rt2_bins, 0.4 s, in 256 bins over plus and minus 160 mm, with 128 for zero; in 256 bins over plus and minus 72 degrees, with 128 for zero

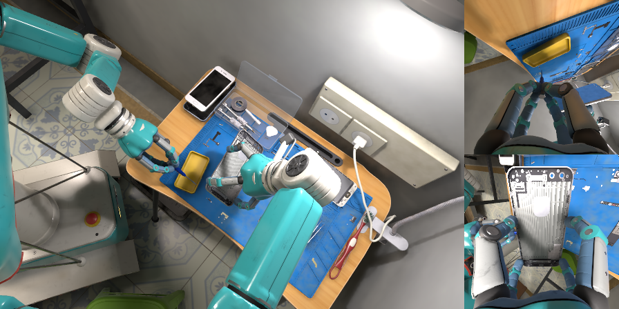R 571 -142 130, -39 41 -82, -12 -91 -40, 96, tips 0 -55 124, 53 0 124, 0 54 123, -56 0 124. L 448 -65 92, 50 -53 -68, 49 83 -28, 4, tips 0 9 123, 8 0 123, 0 -8 123, -10 0 123. Base. Camera 474 -329 785, 15 33 -93, 95 -30 5

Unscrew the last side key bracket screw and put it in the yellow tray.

0 128 128 128 128 128 128 92 128 128 128 128 128 128 128 128 128 128 128 128 132 130 134 143 115 107 255 128 128 128 128 128 128 128 128 128 128 128 128 128 128 128
